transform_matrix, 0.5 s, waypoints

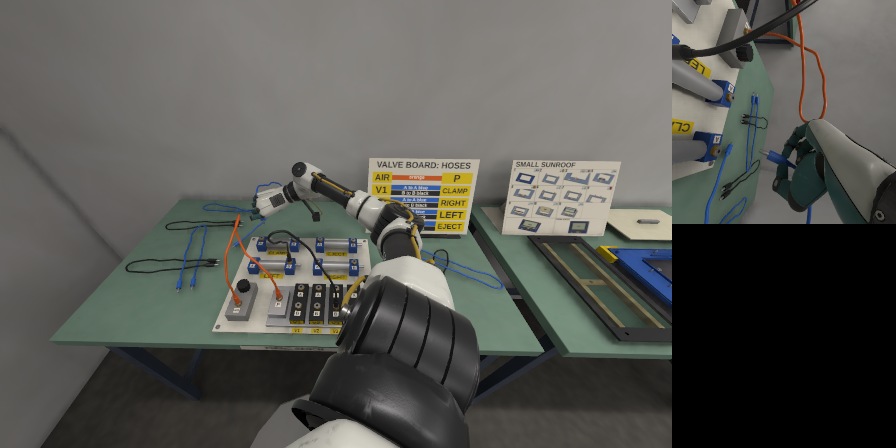R 532 -524 177, 81 -10 -58, 21 97 11, 2, tips 18 35 106, 20 57 108, 6 46 63, -10 44 55, -23 42 51. Base. Head -64 40. Camera 31 -83 660, 32 -68 -65, -90 -43 1
matrix: -0.553 0.206 0.807 0.532 0.212 0.972 -0.103 -0.524 -0.805 0.114 -0.582 0.177; gripper: 0.002; thumb: 0.018 0.035 0.106; index: 0.020 0.057 0.108; middle: 0.006 0.046 0.063; ring: -0.010 0.044 0.055; little: -0.023 0.042 0.051
base: 0.000 0.000 0.000
head: -1.125 0.706

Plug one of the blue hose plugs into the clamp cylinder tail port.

matrix: -0.458 0.089 0.884 0.562 0.036 0.996 -0.082 -0.523 -0.888 -0.006 -0.460 0.115; gripper: 0.000; thumb: 0.019 0.046 0.100; index: 0.021 0.046 0.100; ring: -0.010 0.044 0.056; little: -0.022 0.042 0.051
